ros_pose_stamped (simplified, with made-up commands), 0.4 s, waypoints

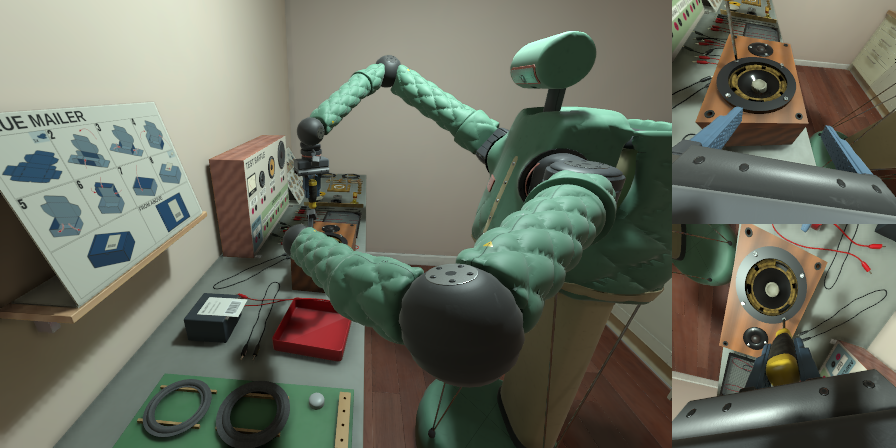R 724 -81 1102, 0 -1 -100, 82 57 0, 29. L 639 104 984, -18 -83 -53, -98 21 0, 110. Base. Camera 495 952 1443, 13 -91 -40, -99 -14 1
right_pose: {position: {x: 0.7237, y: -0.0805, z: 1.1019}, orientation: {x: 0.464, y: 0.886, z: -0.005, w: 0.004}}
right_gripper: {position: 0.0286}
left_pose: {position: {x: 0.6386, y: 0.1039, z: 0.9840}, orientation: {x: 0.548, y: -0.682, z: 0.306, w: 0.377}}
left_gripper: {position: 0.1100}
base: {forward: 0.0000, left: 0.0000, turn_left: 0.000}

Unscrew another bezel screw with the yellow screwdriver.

right_pose: {position: {x: 0.7241, y: -0.0822, z: 1.0984}, orientation: {x: 0.025, y: 1.000, z: -0.003, w: 0.002}}
right_gripper: {position: 0.0190}
left_pose: {position: {x: 0.6392, y: 0.1032, z: 0.9838}, orientation: {x: 0.548, y: -0.682, z: 0.305, w: 0.377}}
